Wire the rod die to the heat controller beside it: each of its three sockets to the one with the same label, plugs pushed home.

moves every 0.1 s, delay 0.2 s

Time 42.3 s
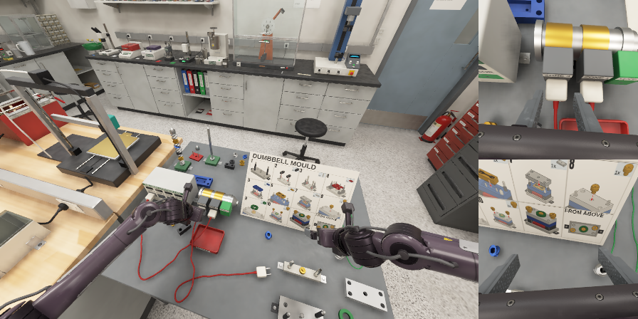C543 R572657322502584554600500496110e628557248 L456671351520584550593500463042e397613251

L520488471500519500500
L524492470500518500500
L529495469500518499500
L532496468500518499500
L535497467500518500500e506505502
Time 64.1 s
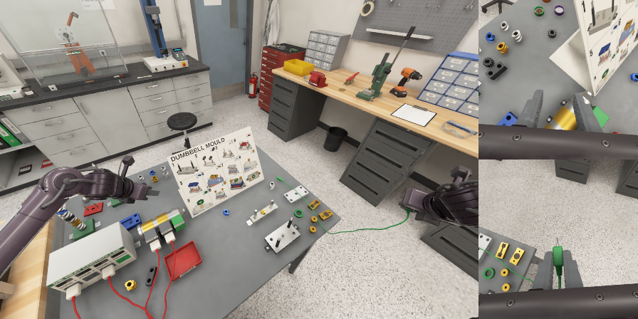C543 R627623326530582549585500448012e624536225 L414644357518583553595500468042e381596248

hold
R499491507502498500500 L494498490500496500500
R498481516503496499500 L486496479500492500500
R494471525504494499500 L478494467501488500500
R489466530506492499500 L474493460501485500500
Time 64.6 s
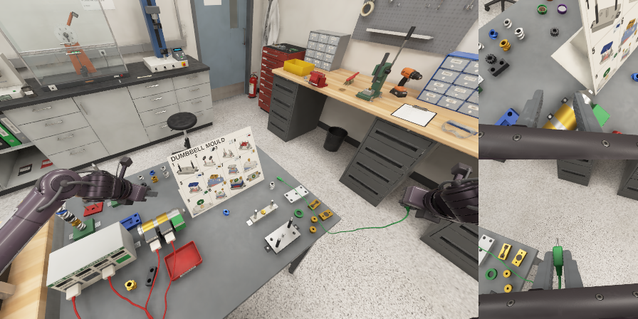C543 R626619329529581551587501450012e624537225 L411643352515583554596500473042e378594244

R486467529506491500500 L475493461500485500500
R485471525504491500500 L477493466500486500500
R486474522503492500500 L478494470501488500500e484443476
R488481517503494500500 L483496476501491500500e486422493
R490486511502496500500 L493498483500494500500e495421511
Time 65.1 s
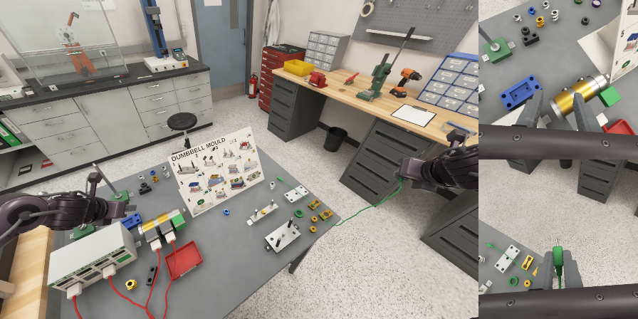C543 R620604344521576561593504464012e626540230 L400640335501582557600500498042e370580228

R490488509502496500500 L496498484499495499500e502433515
R490489509502496500500 L490496484500495500500
R490489507501496500500 L489498482500495500500
R489488507501496500500 L489497482500494500500
R480482512502493500500 L484496475500491500500
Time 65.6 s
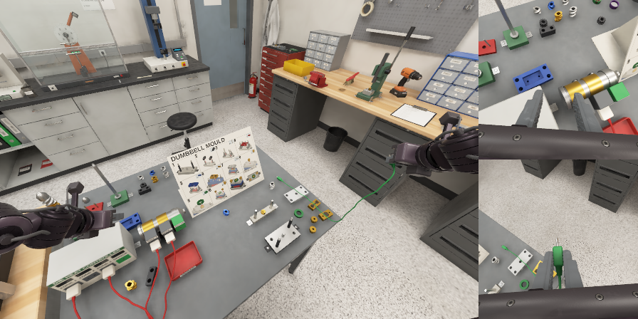C543 R614597350515574565596505472012e627543233 L394639326494582557600500510042e368542229

R467475519504489500500 L478495465500487500500
R458474521504486500500 L478494466500487500500
R453476519504486500500 L484495475500491500500
R450481515504486500500 L492498486500495500500
R447485512504486500500 L496500494
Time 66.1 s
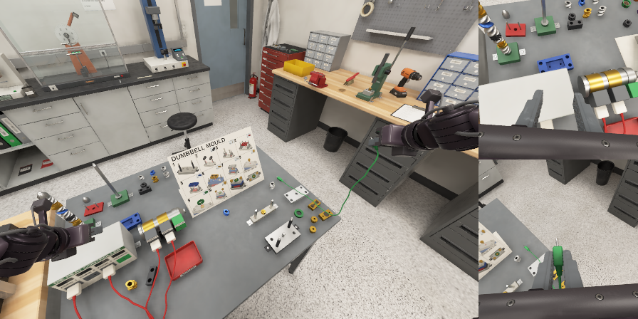C543 R596585361501570571600506493012e628552247 L384636311483582555595500530042e375522225

R445490508504486500500 L499500498
R444494504503486500500
R444499500502487500500e490515531
R444503496502487501500
R445507494502487501500
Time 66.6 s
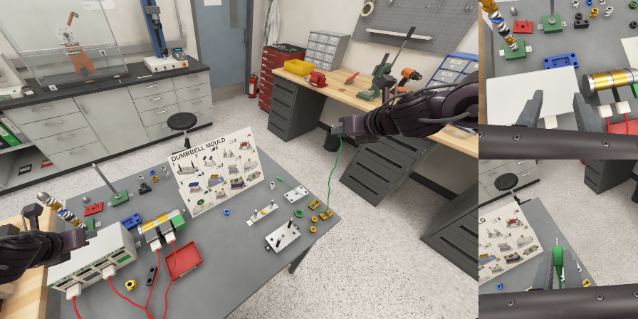C543 R569580365483566573598505517012e626561261 L384636309482582554595500532042e376521224

R447512492501488500500
R448517490499488499500
R450520488499488499500
R452522486499489499500
R454525483498489499500
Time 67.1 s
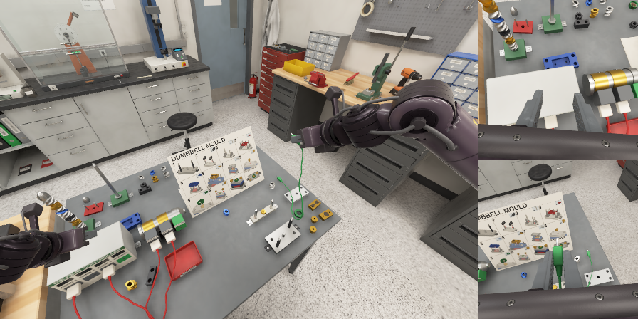C543 R536588361466566567591504542012e618570277 L384636309482582554595500532042e376521224

R456527482498490499500
R458529482498491499500
R460531481498491499500
R461532480498492499500
R463534479498494498500
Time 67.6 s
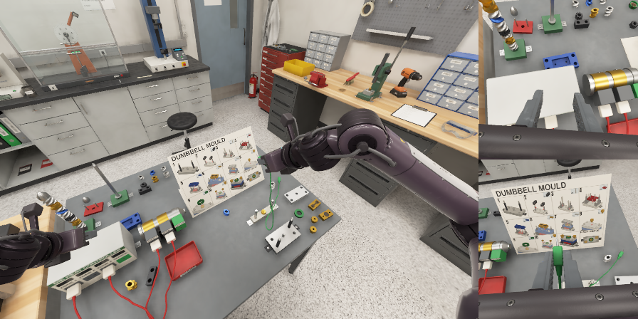C543 R512604352456569557581504558012e608579287 L384636309482582554595500532042e376521224

R465534479498495498500
R466535479499495499500
R467536478499496500500
R469537478499498499500
R470537478500499499500
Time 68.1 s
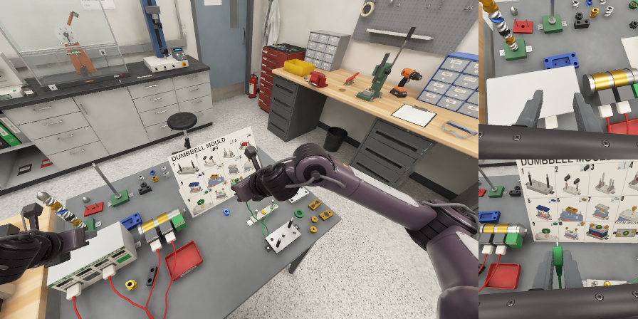C543 R494622342452572551576504565012e600588291 L384636309482582554595500532042e376521224

R470537479
R470537479500500500500
R470538480500501499500
R470538481500502499500
R469538482499503499500
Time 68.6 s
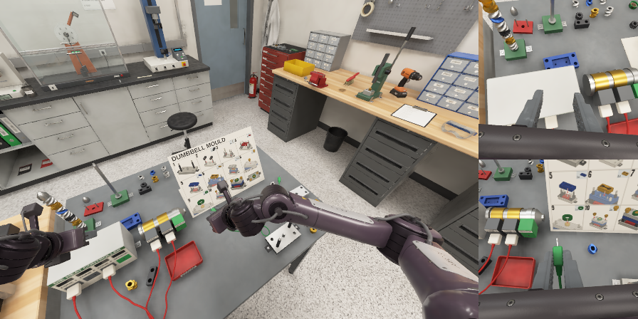C543 R476643331453573550575503566012e589600291 L384636309482582554595500532042e376521224

R468537484499504498500
R467537488498506497500
R466537493498506497500
R467536501498505497500
R471534509498504498500
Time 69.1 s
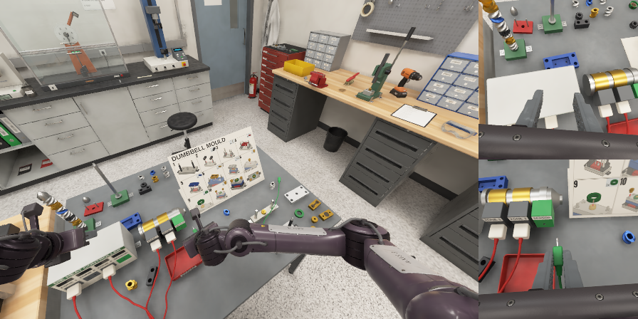C543 R458664323461577551580501560012e570608292 L384636309482582554595500532042e377521225

R479527512499503499500
R487518512
R495508508
R500502503
hold
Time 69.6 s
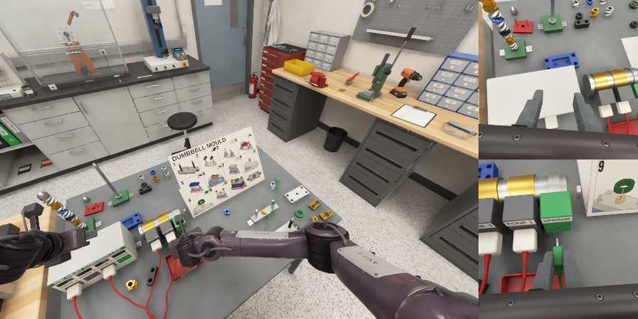C543 R445680328466579552583499555012e550611292 L385636309482582554595500532042e377521224

hold
hold
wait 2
R502498500 L503499499
hold
hold
